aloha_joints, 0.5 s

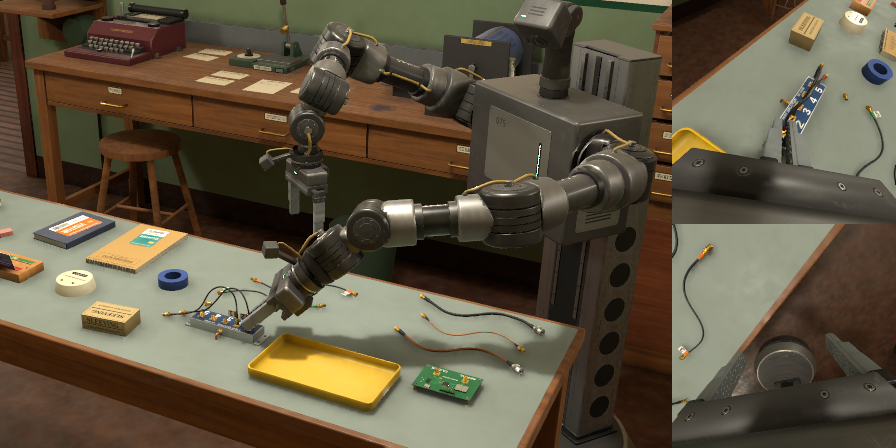R joints 115 11 -111 82 -78 27 159, 576 -123 82, 0 0 -100, 0 -100 0, 110. L joints 94 22 -103 59 -36 1 100, 818 163 37, 63 -37 -68, -51 -86 -1, 7. Torso joints 553. Camera 1331 1506 849, -42 -82 -40, -90 45 2
[1.644, 0.388, -1.795, 1.028, -0.625, 0.025, 1.750, 0.07, 2.010, 0.194, -1.936, 1.425, -1.364, 0.465, 2.772, 1.00, 0.553]

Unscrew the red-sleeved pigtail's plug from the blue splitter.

[1.649, 0.275, -1.737, 1.078, -0.869, -0.433, 2.253, 0.00, 2.013, 0.193, -1.934, 1.427, -1.366, 0.467, 2.773, 1.00, 0.552]
